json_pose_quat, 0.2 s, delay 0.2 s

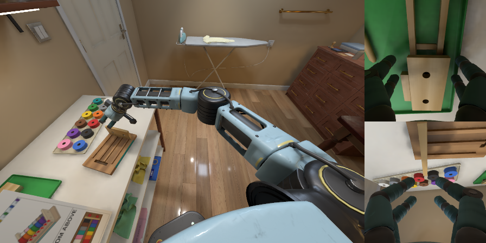R 635 114 936, 44 50 -75, -74 67 1, 32, tips 18 -24 131, 19 24 131, -19 24 131, -19 -24 131. L 465 610 811, 0 -1 -100, 58 81 -1, 95, tips 19 56 132, 19 -55 132, -19 -55 131, -19 56 132. Base. Camera 127 -30 1363, 61 -28 -74, -41 -91 0
{"right": {"position": [0.635, 0.114, 0.936], "rotation": [0.321, -0.380, 0.855, 0.150], "gripper": 0.032, "thumb": [0.018, -0.024, 0.131], "index": [0.019, 0.024, 0.131], "middle": [-0.019, 0.024, 0.131], "ring": [-0.019, -0.024, 0.131]}, "left": {"position": [0.465, 0.610, 0.811], "rotation": [0.001, 0.306, 0.952, -0.004], "gripper": 0.095, "thumb": [0.019, 0.056, 0.132], "index": [0.019, -0.055, 0.132], "middle": [-0.019, -0.055, 0.131], "ring": [-0.019, 0.056, 0.132]}, "base": [0.000, 0.000, 0.000]}

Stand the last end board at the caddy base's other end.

{"right": {"thumb": [0.018, -0.025, 0.130], "index": [0.019, 0.024, 0.130]}, "left": {"position": [0.466, 0.610, 0.810], "rotation": [0.001, 0.306, 0.952, -0.003], "gripper": 0.086, "thumb": [0.019, 0.049, 0.131], "index": [0.019, -0.048, 0.131], "middle": [-0.019, -0.046, 0.131], "ring": [-0.019, 0.049, 0.131]}}
